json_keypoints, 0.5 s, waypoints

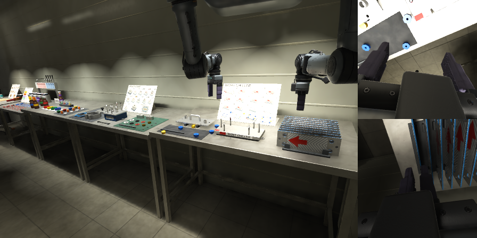R 340 -225 229, 0 0 -100, 96 -29 0, 14. L 494 200 259, -3 2 -100, -80 -60 1, 94. Base. Camera -701 33 505, 90 31 -30, 30 -95 -8
{"right": {"points": [340.0, -224.7, 349.0, 323.9, -219.8, 229.0, 356.1, -229.4, 229.0]}, "left": {"points": [497.6, 198.2, 379.4, 448.2, 166.3, 260.3, 539.7, 234.3, 258.7]}, "base": [0.0, 0.0, 0.000]}

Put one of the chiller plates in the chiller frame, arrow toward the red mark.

{"right": {"points": [340.2, -224.7, 348.9, 324.1, -219.8, 228.9, 356.3, -229.4, 228.9]}, "left": {"points": [533.0, 141.9, 399.6, 475.6, 148.4, 279.9, 589.0, 137.0, 279.2]}}
